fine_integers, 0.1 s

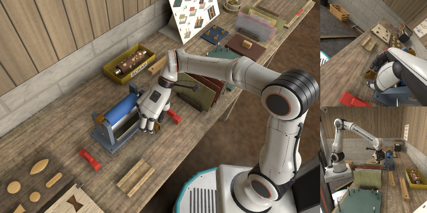R 471 -220 50, -1 0 -100, 57 82 -1, 40, tips 22 36 176, 33 97 178, 8 98 178, -14 57 94, -30 56 84. Base. Camera 449 299 915, 1 -58 -82, -99 -9 5
47053,-22042,5030,-9290,-29861,52,3983,2164,3640,17630,3321,9747,17772,845,9760,17766,-1385,5670,9360,-2991,5591,8429,0,0,0

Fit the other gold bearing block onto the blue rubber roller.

47014,-22096,4126,-9311,-29946,78,2721,2170,4254,17529,3319,9285,17721,845,9294,17665,-1389,5770,9226,-3021,5540,8382,1,-2,0
